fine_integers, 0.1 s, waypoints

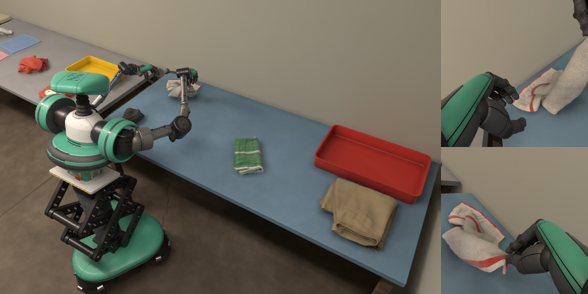R 751 -103 161, 23 15 -96, 91 32 26, 0, tips 16 41 124, 23 54 127, 5 50 126, -13 47 122, -28 49 109. L 713 124 143, 36 -15 -92, -91 15 -38, 35, tips 15 -22 124, 21 -72 125, 4 -72 125, -12 -73 122, -27 -74 109. Base. Camera -672 -1183 1296, 62 38 -68, 50 -87 -3
75066,-10269,16079,17386,24643,3883,0,1608,4112,12437,2262,5385,12673,450,5023,12591,-1271,4709,12176,-2805,4924,10946,71301,12432,14308,-18622,22396,-5153,3503,1474,-2194,12444,2087,-7204,12550,387,-7191,12526,-1249,-7254,12179,-2731,-7427,10900,0,0,0

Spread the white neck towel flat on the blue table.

75072,-10295,16095,17384,24643,3889,0,2130,8344,9821,1769,2392,11141,500,3643,11820,-1270,4734,12175,-2799,4920,10946,72858,9624,11975,-18585,22371,-5182,3458,1484,-2163,12449,2084,-7223,12553,387,-7099,12511,-1252,-7289,12182,-2731,-7527,10900,-12,-12,-1
